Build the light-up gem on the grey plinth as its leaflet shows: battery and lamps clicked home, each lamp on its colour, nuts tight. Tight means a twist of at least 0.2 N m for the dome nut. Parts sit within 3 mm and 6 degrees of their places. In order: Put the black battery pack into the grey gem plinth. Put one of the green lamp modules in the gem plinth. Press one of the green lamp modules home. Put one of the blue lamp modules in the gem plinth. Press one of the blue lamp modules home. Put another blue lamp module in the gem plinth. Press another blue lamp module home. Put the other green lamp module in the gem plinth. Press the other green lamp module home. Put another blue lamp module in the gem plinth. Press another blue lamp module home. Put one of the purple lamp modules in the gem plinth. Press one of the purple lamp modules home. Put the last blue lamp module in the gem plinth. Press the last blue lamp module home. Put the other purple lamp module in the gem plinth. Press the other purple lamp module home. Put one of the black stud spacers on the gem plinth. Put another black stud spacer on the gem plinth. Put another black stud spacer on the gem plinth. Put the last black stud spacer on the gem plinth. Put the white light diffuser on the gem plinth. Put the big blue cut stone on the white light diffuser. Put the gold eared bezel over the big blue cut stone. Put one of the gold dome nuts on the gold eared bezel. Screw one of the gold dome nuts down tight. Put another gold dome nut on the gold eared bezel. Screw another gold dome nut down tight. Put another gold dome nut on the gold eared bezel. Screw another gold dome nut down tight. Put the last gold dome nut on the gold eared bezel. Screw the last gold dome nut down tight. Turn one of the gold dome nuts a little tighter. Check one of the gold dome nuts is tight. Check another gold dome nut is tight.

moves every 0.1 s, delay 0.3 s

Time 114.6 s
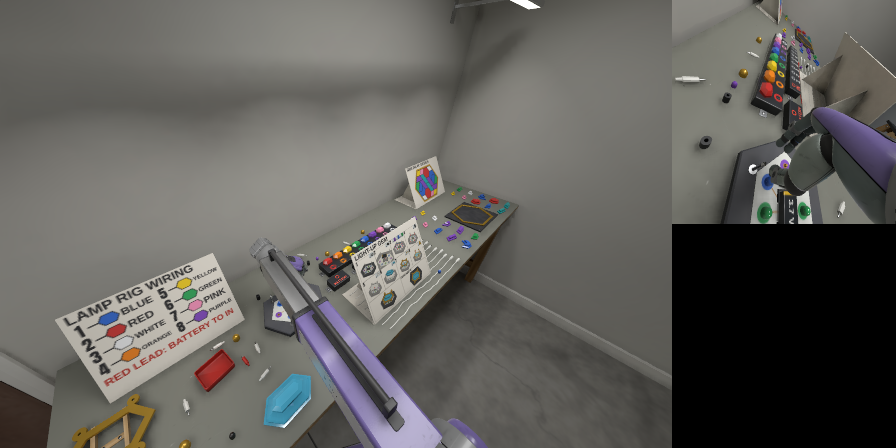C535 R454686419500600499593500537026t514527622i523568623m506568622r492531578l482532570e445634385

R514504534501479500500
R514506534501479501500
R514507534501479501500
R514508534501479501500
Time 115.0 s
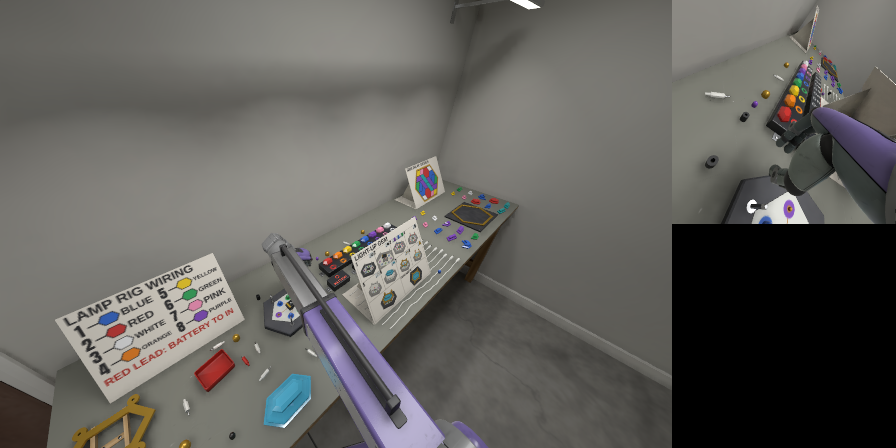C535 R460686434500600499577500564026t514527622i523568623m506568622r492531578l482532570e453633391

R514508535501479500500
R514508535501479500500
R514508535501479500500
R514509535501480501500
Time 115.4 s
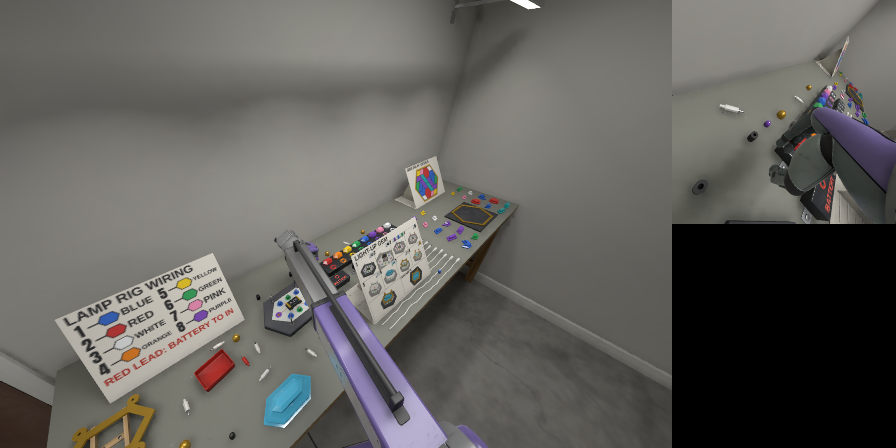C535 R464689447500600499556501583026t514527622i523568623m506568622r492531578l482532570e463636399

R514511534501480501500
R514513532501481501500
R510515524501485501500
R506515515501491501500
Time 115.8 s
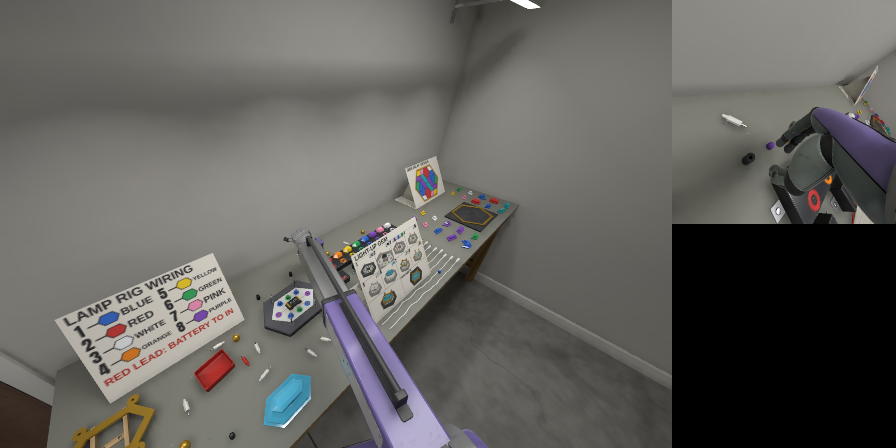C535 R469692461500600499531501595026t514527622i523568623m506568622r492531578l482532570e472639409

R503509506
R502503501
hold
R501499499500500500500
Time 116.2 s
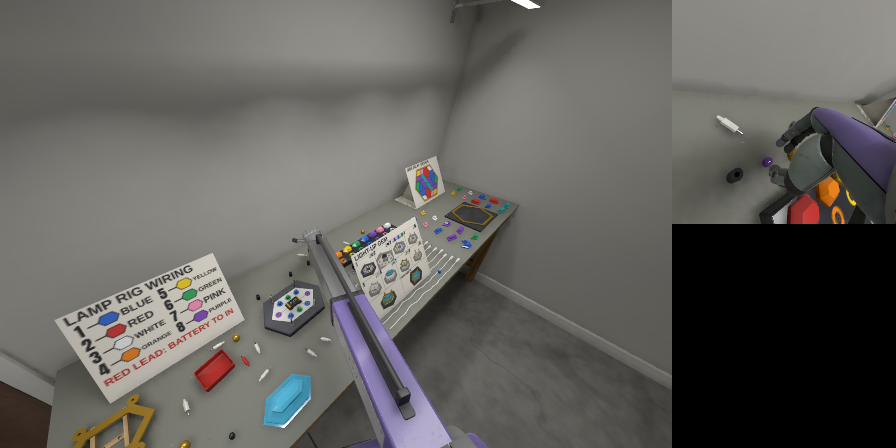C535 R472698469500600500514500599026t514527622i523568623m506568622r492531578l482532570e480644418

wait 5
R501504499
R500509499
R500514499
R500516499
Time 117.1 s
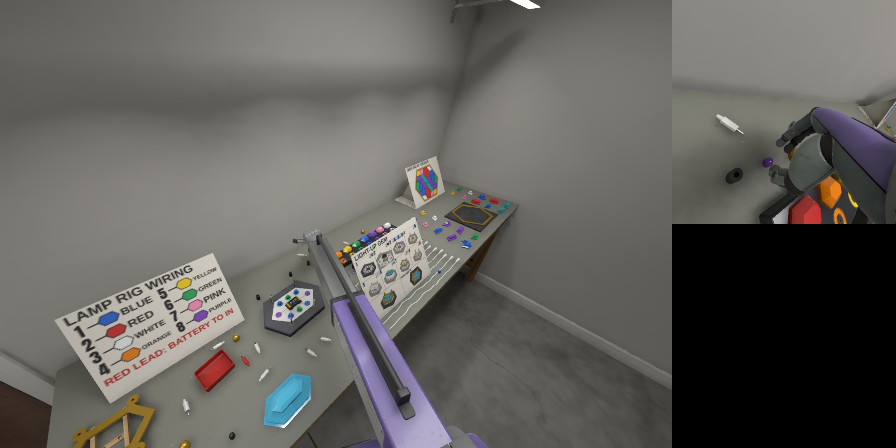C535 R472699470500600500514500599026t514527622i523568623m506568622r492531578l482532570e481645418

R501515499
R501511499
hold
R501501500
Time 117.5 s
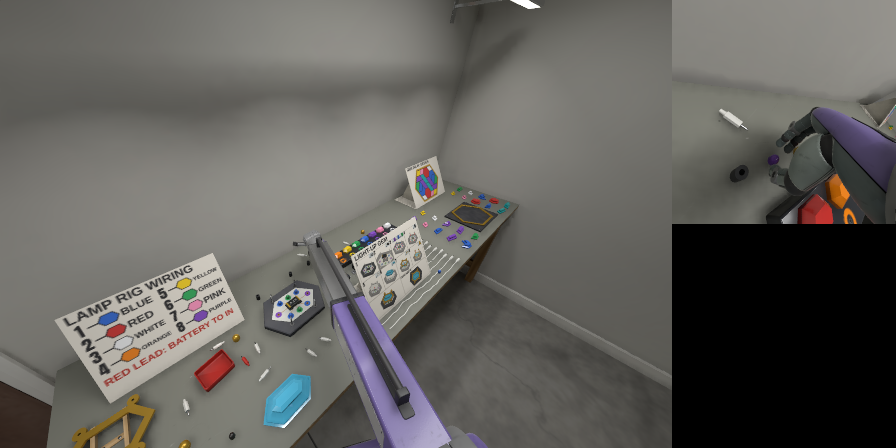C535 R472704469500600500514500599026t514527622i523568623m506568622r492531578l482532570e481649418

hold
hold
hold
Rt501504500i500498500m500497500
Rt501505500i500497500m500496500
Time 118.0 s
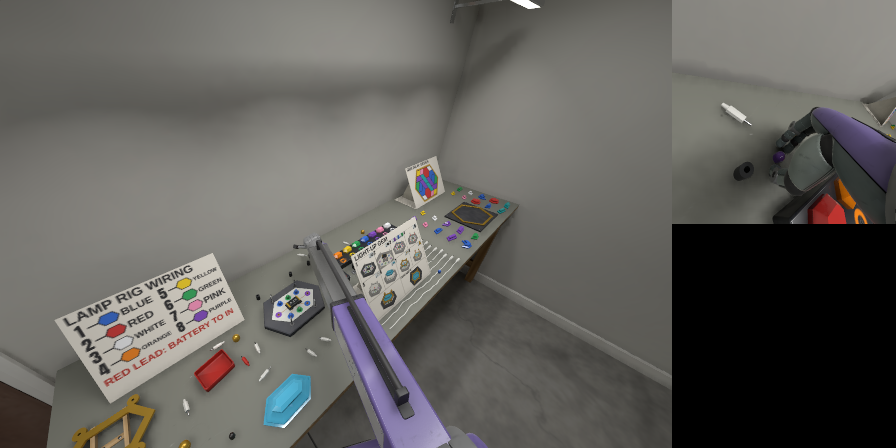C535 R472707470500600500514500599026t514527622i523568623m506568622r492531578l482532570e481652418

Rt500505500
Rt500504500i500497500m500496500
Rt500504500i500497500m500496500
Rt500504500i500496500m500496500
Rt500504500i500496500m500496500
Rt500504500i500496499m500496500
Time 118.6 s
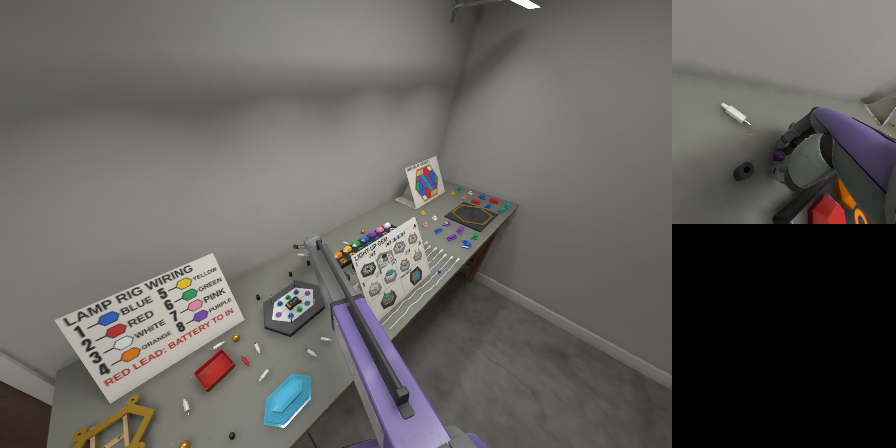C535 R472707470500600500514500599018t515532622i523566623m506564622r492531578l482532570e481652418

Rt500499500i500496499m500501500
hold
Ri501500500
hold
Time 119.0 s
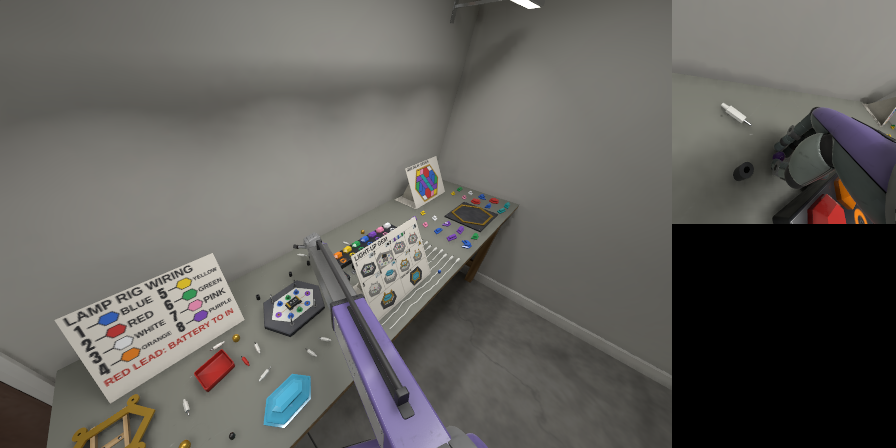C535 R472707470500600500514500599010t515536622i523560622m506560623r492531578l482532570e481652418

hold
hold
hold
Rt500505498i499503500m500498499l501500500
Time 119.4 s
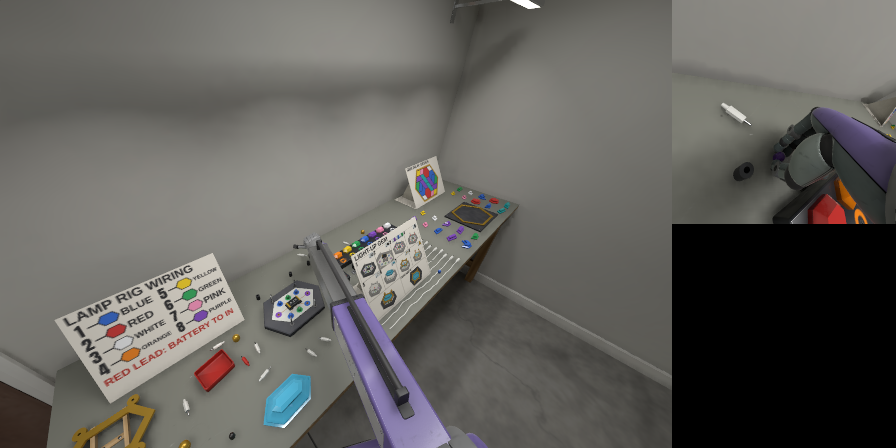C535 R472707470500600500514500599011t515534622i524559622m506562623r492531578l482532570e481652418

Rt500502500i499503501m500499500
Rt500504500i499500500m500496500
Rt500499500i500499500m500501500
Ri500497500m500501500
hold
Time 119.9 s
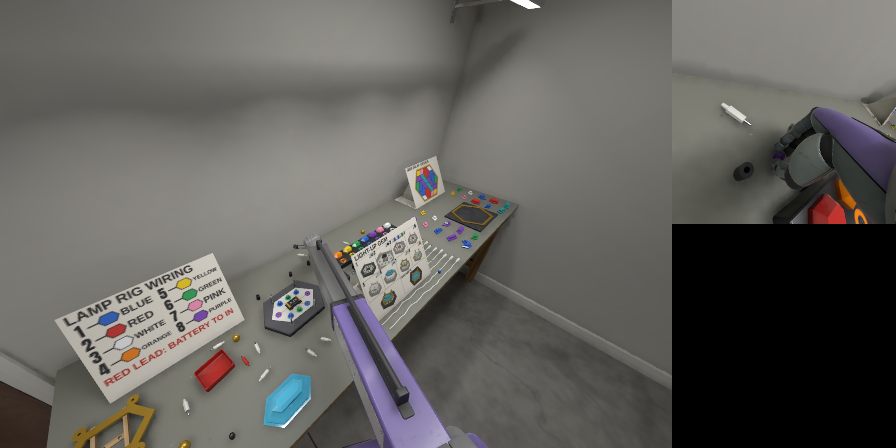C535 R472707470500600500514500599010t515536622i523562622m506561623r492531578l482532570e481652418

hold
Ri500497499
Rt500504499i500499500m500498499
Rt500507498i500499500m500496499r500499496l501500497
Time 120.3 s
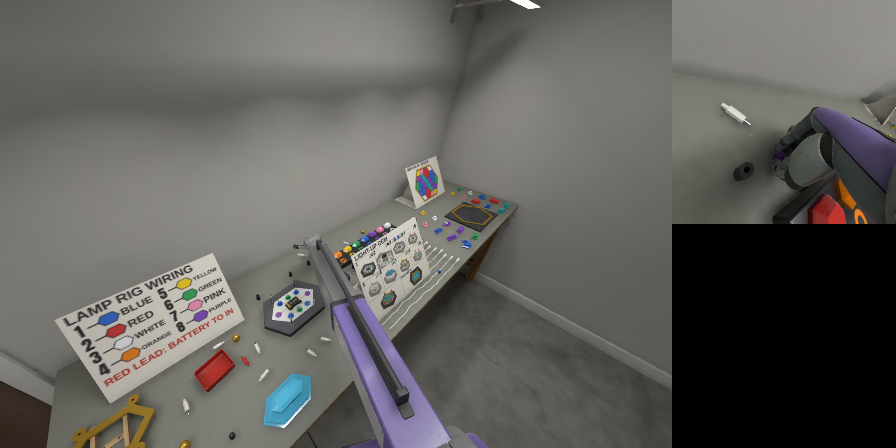C535 R472707470500600500514500599011t515535622i523560622m506562623r492531578l482532570e481652418

Rt500505499m500497499l501499496
R500495499i500498500r500499496
R500488498500499500500m500496499r500499496l501499496
R498480488500496500500t500505498i499497499r500499496
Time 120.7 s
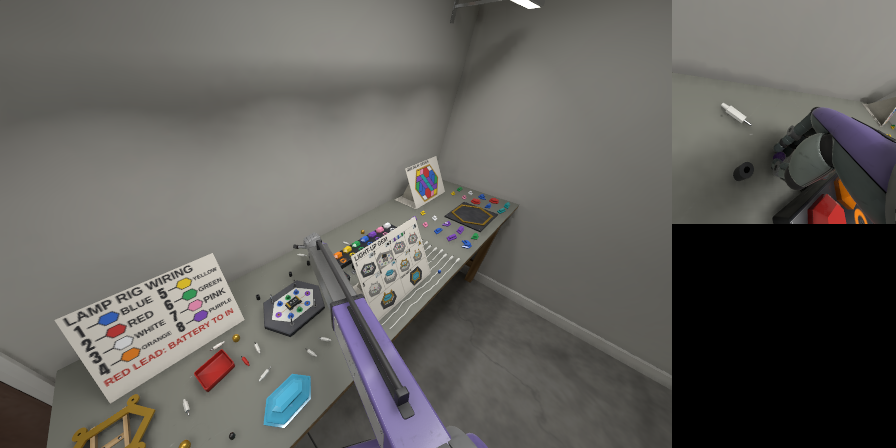C535 R472707470500600500514500599009t515536621i524559622m506561623r492531577l482532570e481652418

R495474472500491500500t501507497m500495498r500499496l501500497
R492473456500486500500r500499496l501500497
R492477446500482500500t501508497i500497499m499495498r500499496l501500497
R493484440500479500500t500509497i500496499m499495498r500499496l501500497
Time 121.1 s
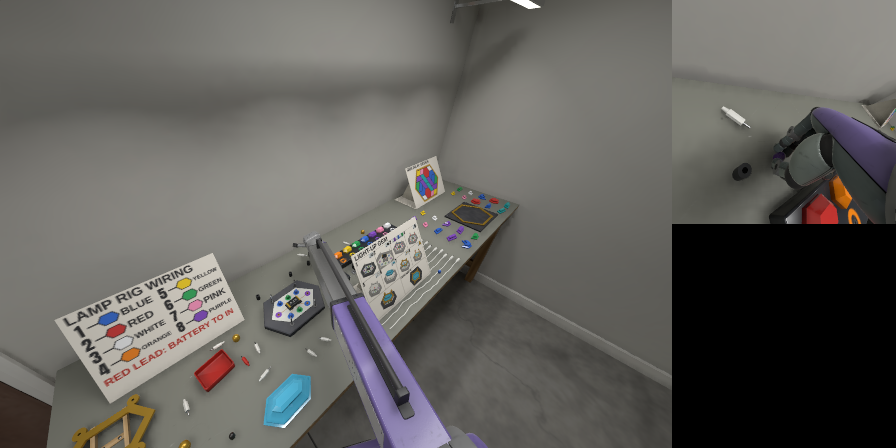C535 R472703468500600500512500599007t515537622i524558622m507561623r492529572l483531564e481649417

R495488437500479500500t500510497i499495499m499494498r500499496l501500497
R497490435500478501500r500500496
R498491435499478501500m500493497l500500498
R499494436499478500500
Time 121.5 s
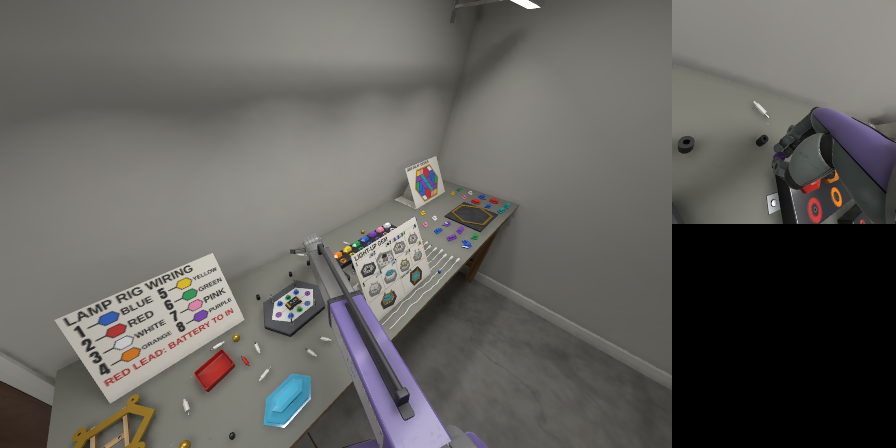C535 R468695450500600501490500600006t516538621i524557622m506560623r492528568l483531560e484642399

R499496437499479500500
R499501448499483500500t501510496r499501498
R500507464499488501500
R500510482499493501500
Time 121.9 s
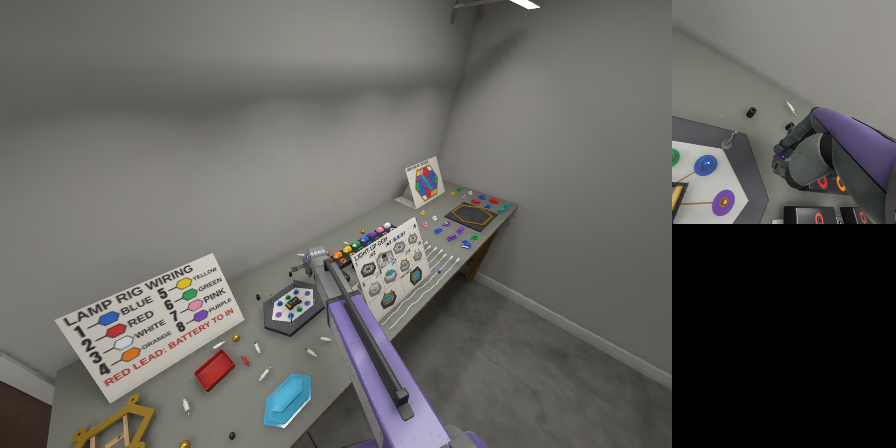C535 R467692425500600501462499593005t515538621i523556622m506560623r492528565l483530557e490639377

R501507493
Rt500507498i500499500m500495499
hold
Rm500495498
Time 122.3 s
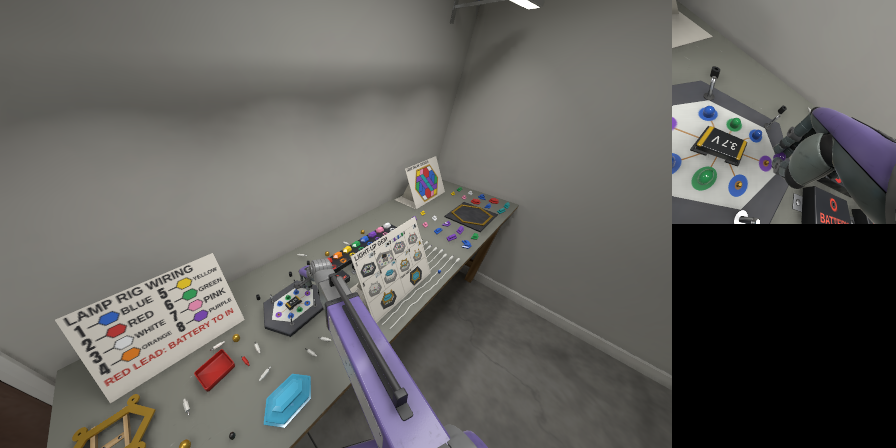C535 R467694410500600501447499585005t515538621i523556622m506560623r492529564l483531557e494640365

hold
hold
hold
hold
